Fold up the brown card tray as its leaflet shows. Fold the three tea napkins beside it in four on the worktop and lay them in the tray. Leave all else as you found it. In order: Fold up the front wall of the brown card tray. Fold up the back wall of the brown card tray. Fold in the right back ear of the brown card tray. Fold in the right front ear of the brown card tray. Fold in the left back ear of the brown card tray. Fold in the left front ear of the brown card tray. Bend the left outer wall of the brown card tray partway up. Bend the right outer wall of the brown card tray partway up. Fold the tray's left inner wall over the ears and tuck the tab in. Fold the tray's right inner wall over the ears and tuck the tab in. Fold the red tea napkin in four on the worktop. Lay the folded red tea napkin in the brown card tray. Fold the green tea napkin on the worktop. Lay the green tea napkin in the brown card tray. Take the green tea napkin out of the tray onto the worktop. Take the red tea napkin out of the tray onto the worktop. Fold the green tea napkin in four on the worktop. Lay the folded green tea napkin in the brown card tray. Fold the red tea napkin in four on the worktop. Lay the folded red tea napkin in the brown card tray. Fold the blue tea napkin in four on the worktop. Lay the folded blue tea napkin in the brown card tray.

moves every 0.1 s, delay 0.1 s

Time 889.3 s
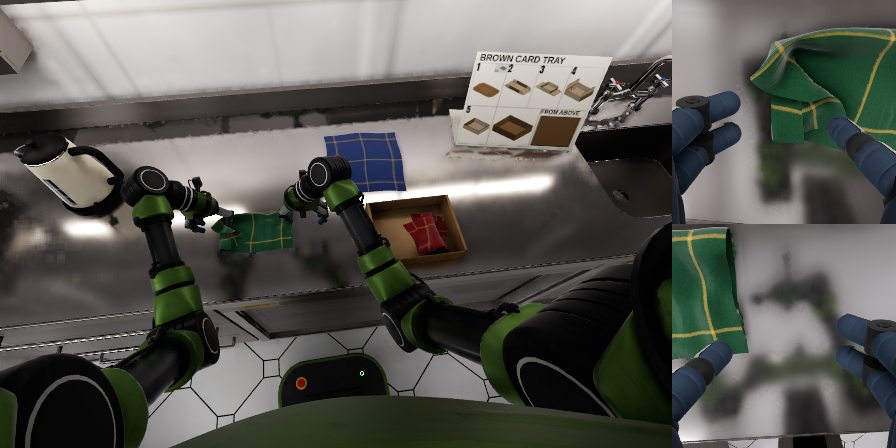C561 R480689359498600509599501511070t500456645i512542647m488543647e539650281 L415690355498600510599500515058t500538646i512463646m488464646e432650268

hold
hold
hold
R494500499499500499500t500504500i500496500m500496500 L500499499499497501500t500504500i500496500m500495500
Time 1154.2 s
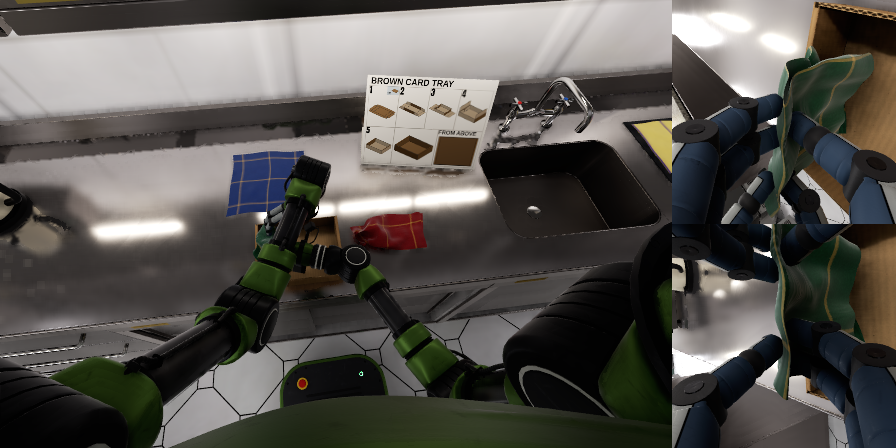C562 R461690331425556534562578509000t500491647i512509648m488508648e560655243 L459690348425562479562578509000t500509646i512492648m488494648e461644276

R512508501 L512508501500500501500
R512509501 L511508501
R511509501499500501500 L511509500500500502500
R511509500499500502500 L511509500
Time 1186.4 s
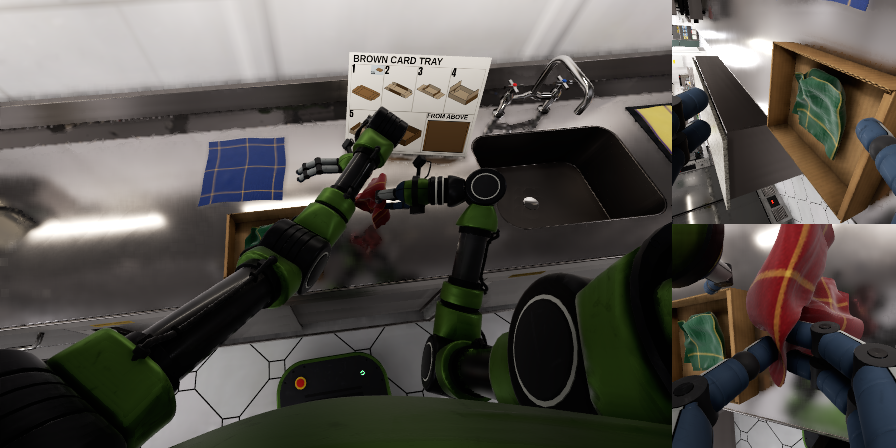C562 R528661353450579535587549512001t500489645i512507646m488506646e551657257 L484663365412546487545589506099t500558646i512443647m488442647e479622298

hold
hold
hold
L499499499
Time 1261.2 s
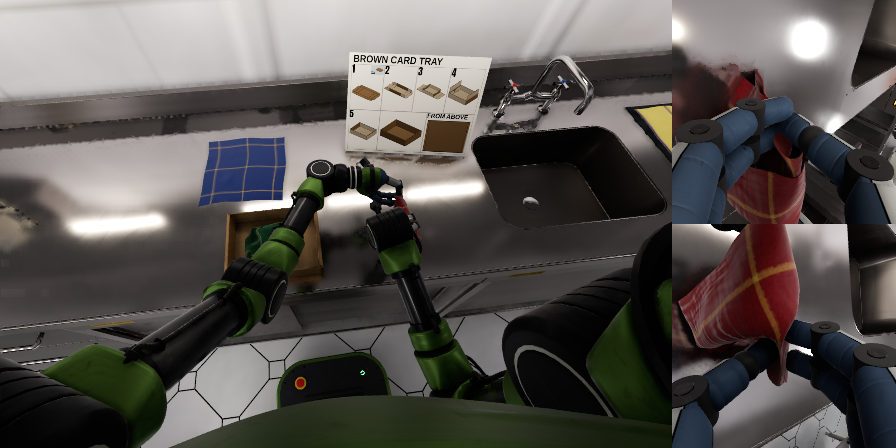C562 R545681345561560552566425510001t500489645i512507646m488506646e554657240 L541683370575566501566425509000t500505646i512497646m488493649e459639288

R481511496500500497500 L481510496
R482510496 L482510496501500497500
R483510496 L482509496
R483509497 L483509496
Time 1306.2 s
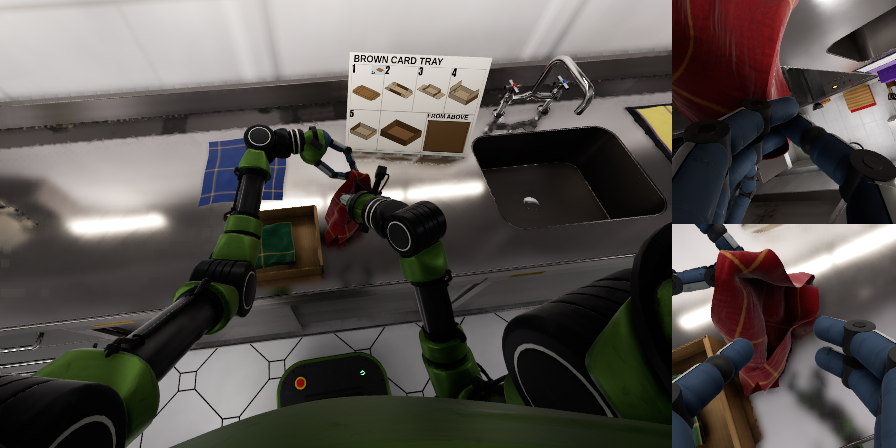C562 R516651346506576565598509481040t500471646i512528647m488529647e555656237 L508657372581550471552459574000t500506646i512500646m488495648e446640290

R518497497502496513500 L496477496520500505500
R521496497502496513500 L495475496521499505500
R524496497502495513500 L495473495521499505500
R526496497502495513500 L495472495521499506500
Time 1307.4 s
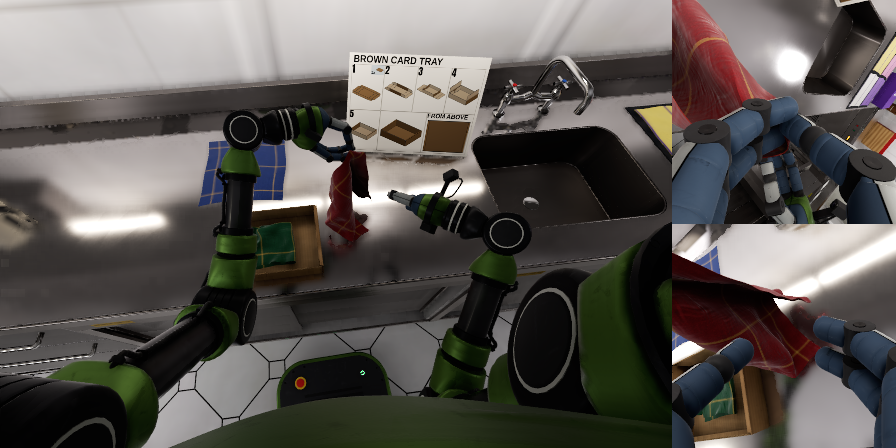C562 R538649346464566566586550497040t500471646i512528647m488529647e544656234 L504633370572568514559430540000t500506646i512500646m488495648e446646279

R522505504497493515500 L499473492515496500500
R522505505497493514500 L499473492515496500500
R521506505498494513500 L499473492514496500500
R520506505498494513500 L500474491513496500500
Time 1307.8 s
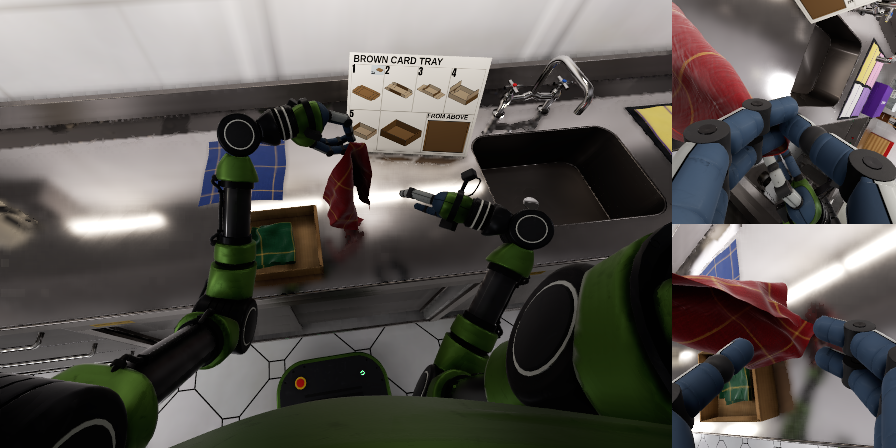C562 R544650347449561560577564501040t500471646i512528647m488529647e545657242 L504625369570565528558424530000t500505646i512500646m488495648e446648276

R519507506498495512500 L500475491512496500500
R518507506498495512500 L500476491512496500500
R517507506498495511500 L500477492512497501500
R517507505498495510500 L500478492511497501500
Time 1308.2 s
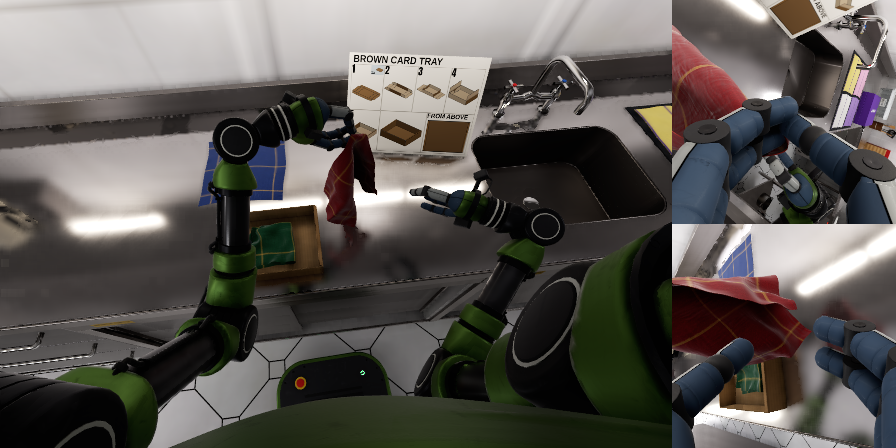C562 R550652349437555556568573504040t500471646i512528647m488529647e549657249 L504617367569561540557421522000t500505646i512500646m488495648e446649273

R516507506498495510500 L500479493510497500500
R515507505498496509500 L500479493510497500500
R514507506498496509500 L500480493510497500500
R513507505498496509500 L500481492509497500500
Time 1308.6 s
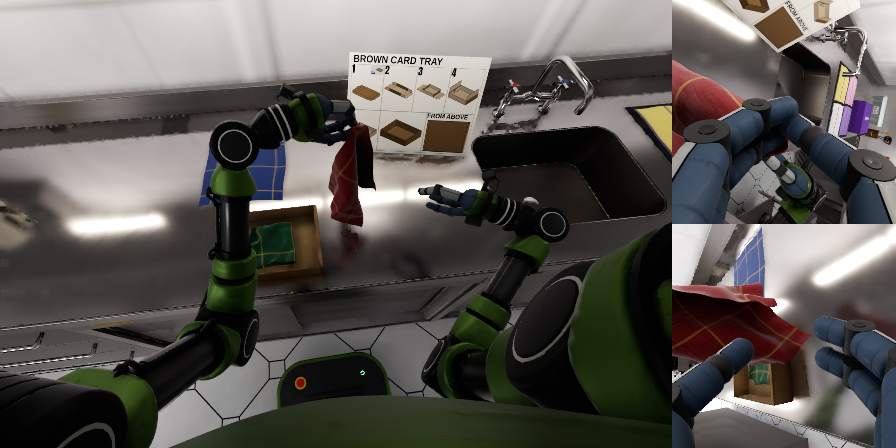C562 R555655351429548551559581506040t500471646i512528647m488529647e553657255 L504610365567556549557419515000t500505646i512500646m488495648e446650271

R513507505498496508500 L500481492509498500500
R512507505498497508500 L500482492508498500500
R509505503499498505500 L499487494
L499492496503499500500
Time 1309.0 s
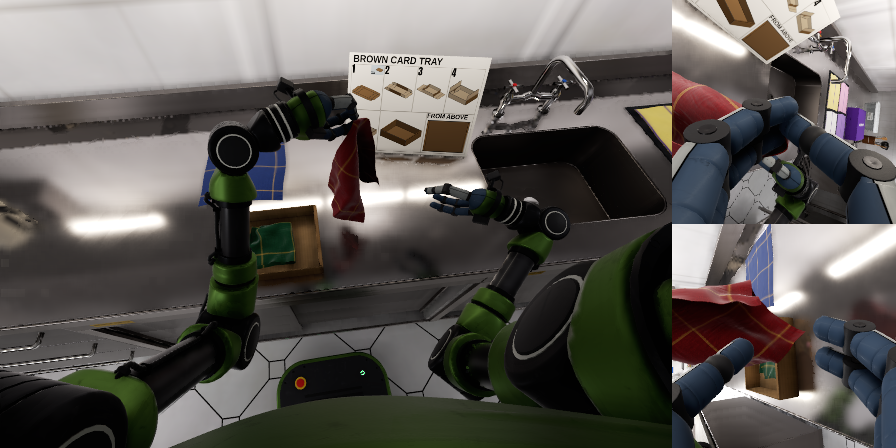C562 R559657353423542547551586506040t500471646i512528647m488529647e557657260 L505605363565552555557418509000t500505646i512500646m488495648e447651270

R501500500 Lt500486493
hold
R499499499500500500500
hold
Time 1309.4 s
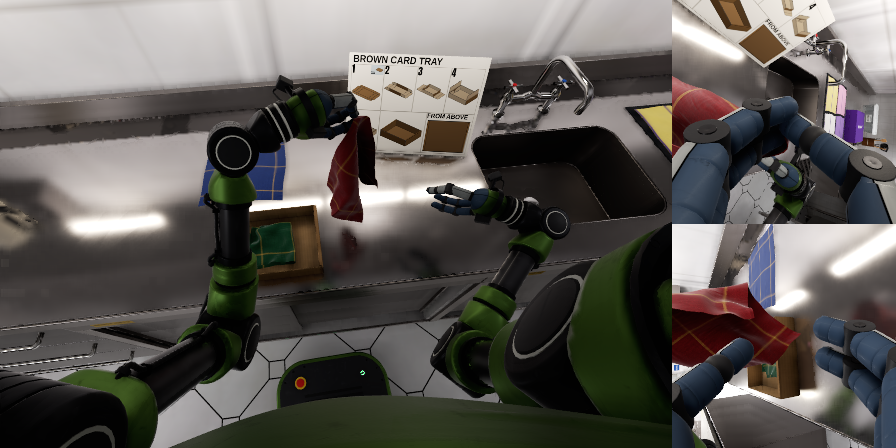C562 R560657353422541547550586506040t500471646i512528647m488529647e558656261 L504603363565551557557418508000t500505646i512500646m488495648e447651270

hold
hold
hold
hold
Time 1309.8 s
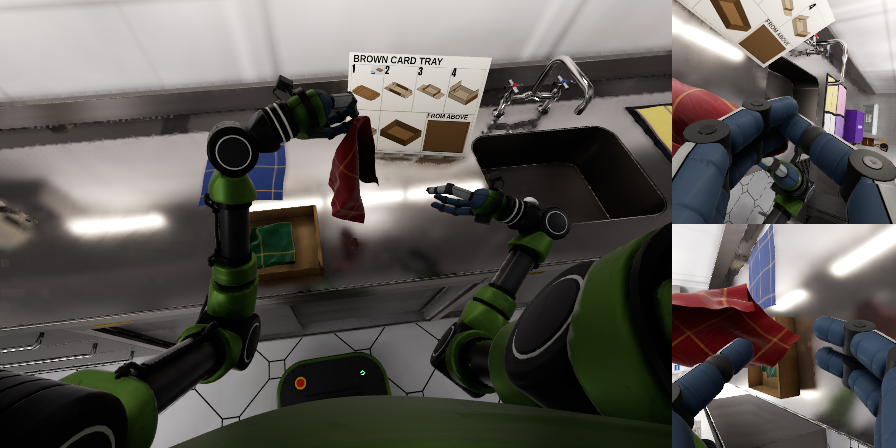C562 R560657353422541547550587506040t500471646i512528647m488529647e558656261 L504603363565551556557418508000t500505646i512500646m488495648e447651270

hold
hold
hold
hold
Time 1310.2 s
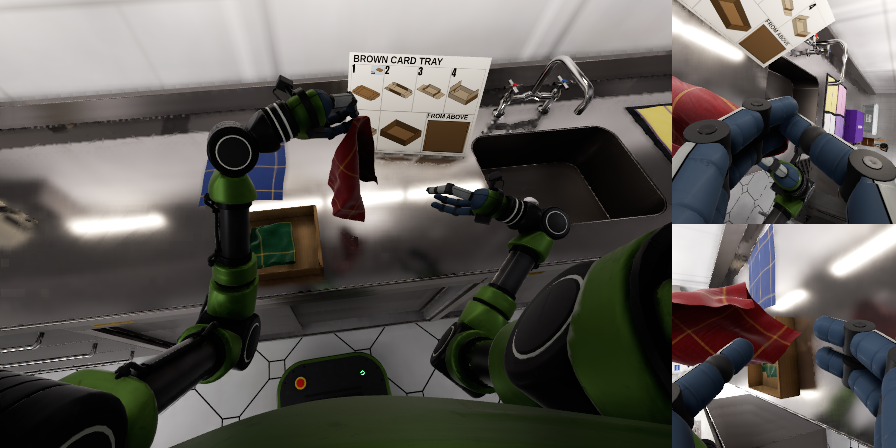C562 R560657353422541547550587506040t500471646i512528647m488529647e558656261 L504603363565551556557418508000t500505646i512500646m488495648e447651270

hold
hold
hold
hold
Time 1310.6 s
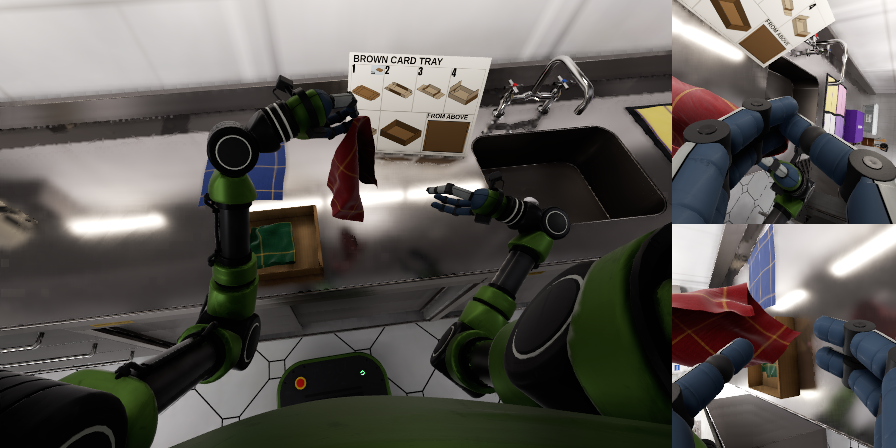C562 R560657353422541547550587506040t500471646i512528647m488529647e558656261 L504603363565551556557418508000t500505646i512500646m488495648e447651270

hold
hold
hold
hold
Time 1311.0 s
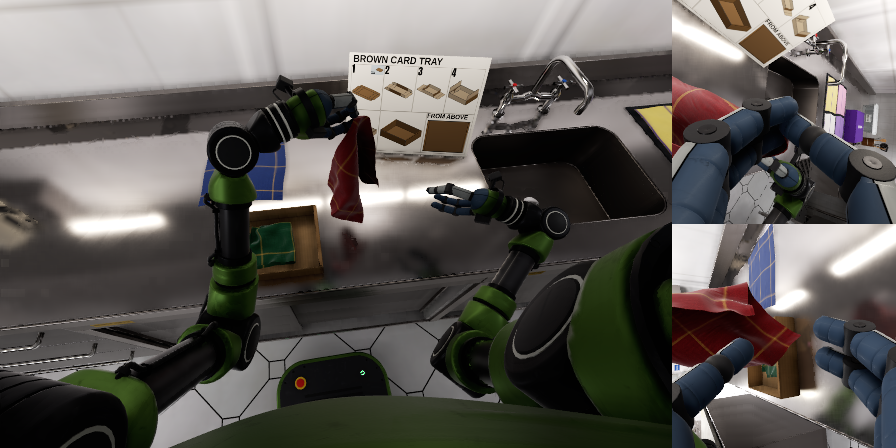C562 R560657353422541547550587506040t500471646i512528647m488529647e558656261 L504603363565551556557418508000t500505646i512500646m488495648e447651270

hold
hold
hold
hold
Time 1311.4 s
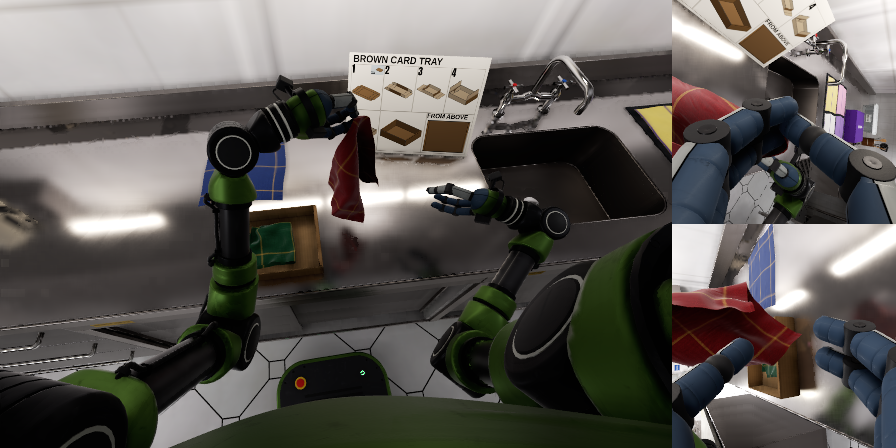C562 R560657353422541547550587506040t500471646i512528647m488529647e558656261 L504603363565551556557418508000t500505646i512500646m488495648e447651270

hold
hold
hold
hold
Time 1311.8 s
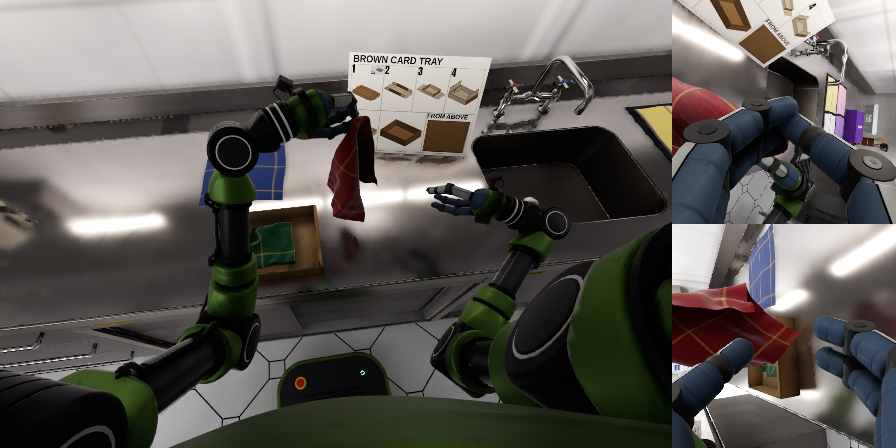C562 R560657353422541547550587506040t500471646i512528647m488529647e558656261 L504603363565551556557418508000t500505646i512500646m488495648e447651270

hold
R495498499503500498500t500505500i500495500m500494500
R491498499505499495500
R487498499508499492500t500505500i500495500
R485498499509499491500t500504499i500497499m500497499
R484499499510499490500t500501500i500499500m500499500
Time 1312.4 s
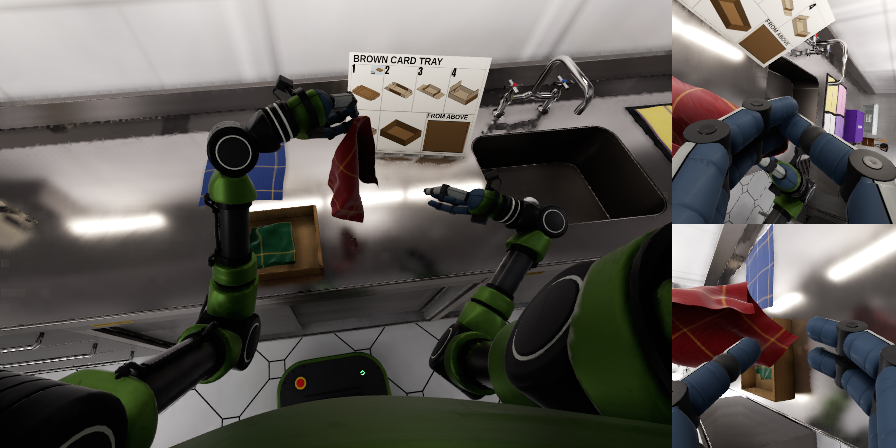C562 R557657353424543548554583511030t500476646i512523647m488523647e557657260 L504603363565551556557418508000t500505646i512500646m488495648e447651270

R484498499511499489500
R482498499512499488500
R481498499513499487500
R480498499514499486500
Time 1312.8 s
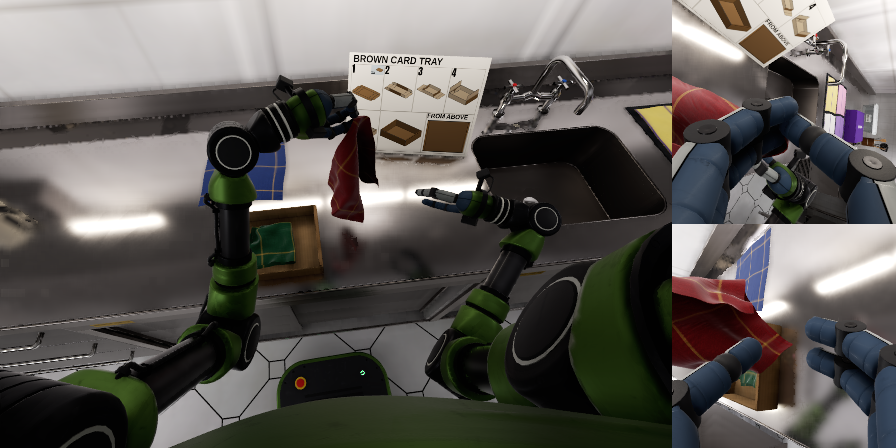C562 R553657354429546553563574521029t500476646i512522647m488523647e555657258 L504603363565551556557418508000t500505646i512500646m488495648e447651270

R479498500515498485500
R478498500516498484500
R478497500517498484500
R479497500518497485500
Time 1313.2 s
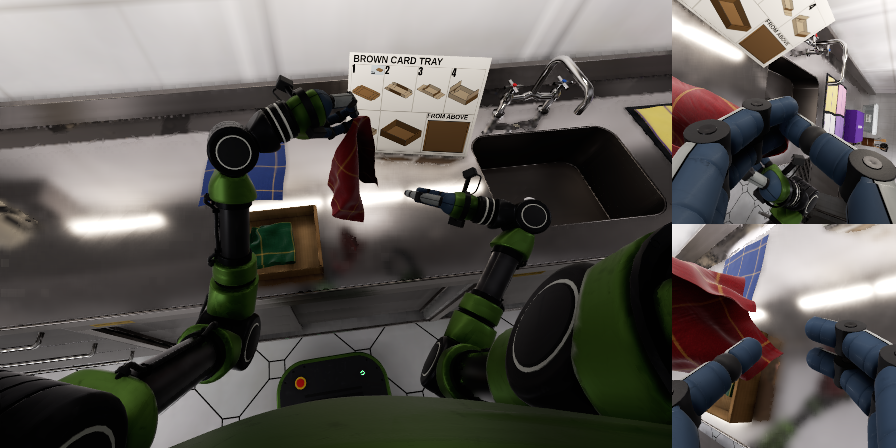C562 R546657354435548559574559533029t500476646i512522647m488522647e552657255 L504603363565551556557418508000t500505646i512500646m488495648e447651270

R480498501519496486500
R480498501519495487500
R481499502518494487500
R482499502517494488500
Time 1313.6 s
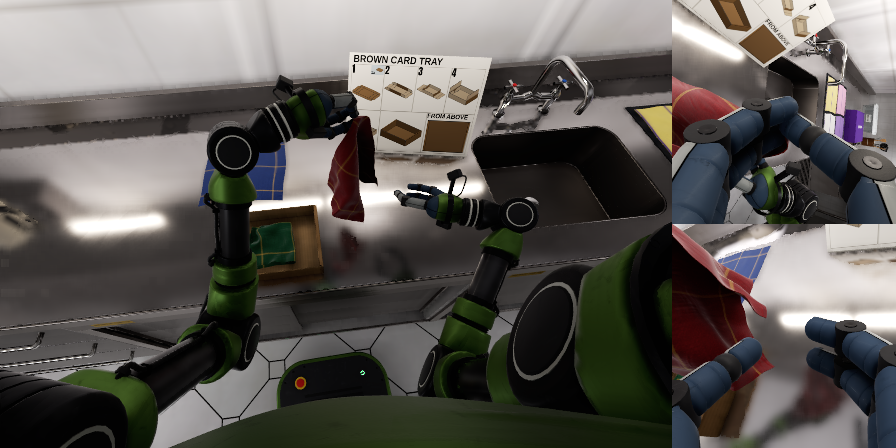C562 R540656355440545566580539545029t500476646i512522647m488522647e550657251 L504603363565551556557418508000t500505646i512500646m488495648e447651270

R484498502517494489500
R486498502516495490500
R487498501515495491500
R489499501513496492500
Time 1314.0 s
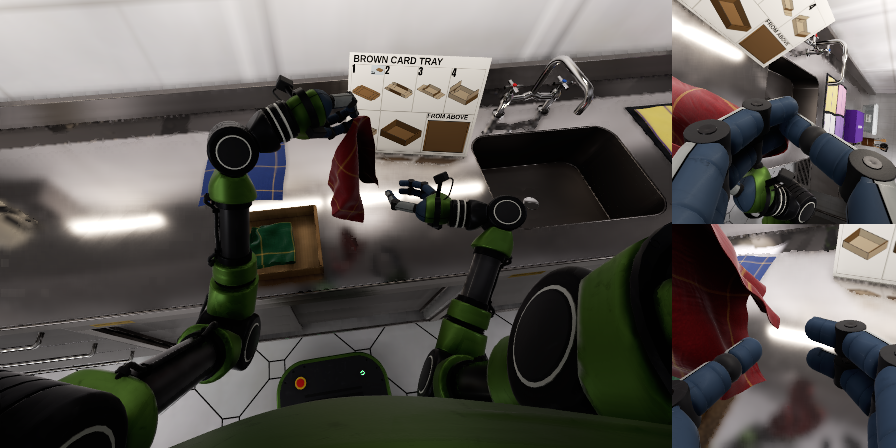C562 R536656356442540570581520556029t500476646i512522647m488522647e549657250 L504603363565551556557418508000t500505646i512500646m488495648e447651270

R490499501512496492500
R491499501511496493500
R492499501510497494500
R494499501507498496500
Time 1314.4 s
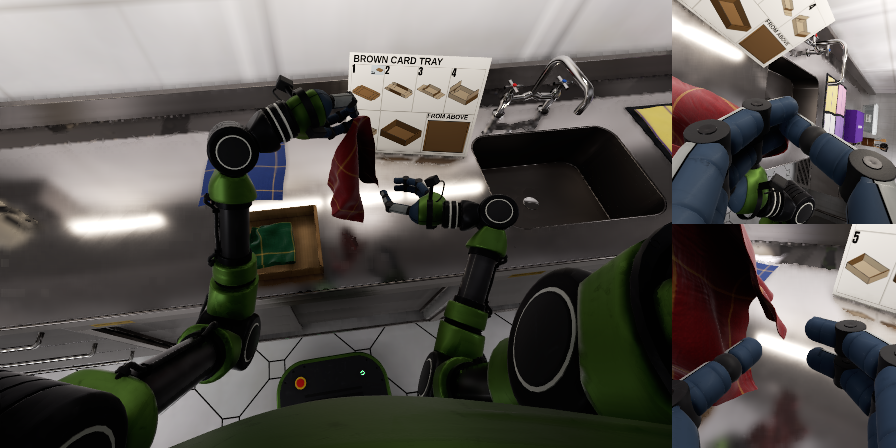C562 R533656357442536573579506561029t500476646i512522647m488522647e549657249 L504603363565551556557418508000t500505646i512500646m488495648e447651270

R496499500
hold
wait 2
R498500501
R495501504
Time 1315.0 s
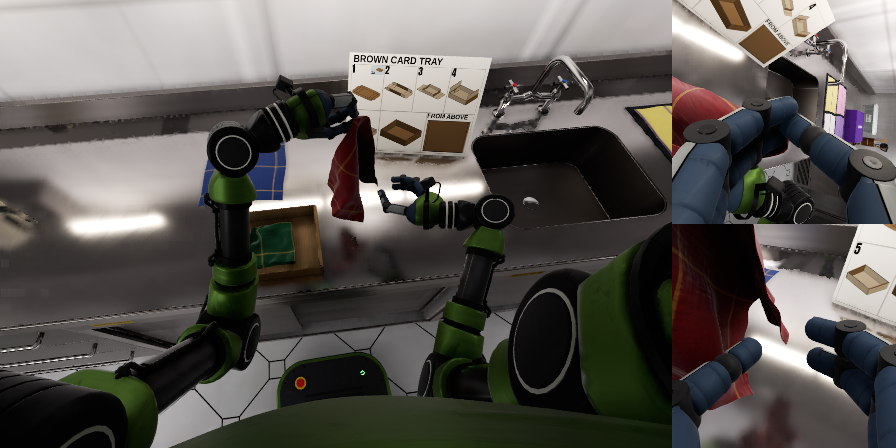C562 R531656358442534574579501562029t500476646i512522647m488522647e549657248 L504603363565551556557418508000t500505646i512500646m488495648e447651270

R493502508
R491503510
R489504511
R488505512
